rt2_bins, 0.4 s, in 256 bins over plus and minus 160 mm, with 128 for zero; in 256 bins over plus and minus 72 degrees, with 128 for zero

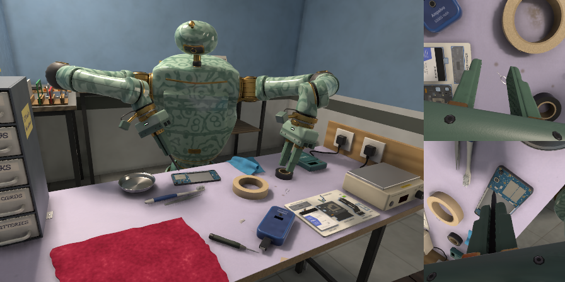R 517 -93 106, 16 49 -86, -52 -69 -50, 5. L 619 258 111, 6 -23 -97, -99 -17 -2, 32. Base. Camera 1277 -30 419, -94 9 -34, 8 100 5

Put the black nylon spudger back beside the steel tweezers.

0 118 174 136 115 155 68 255 87 63 142 87 122 107 182 128 128 128
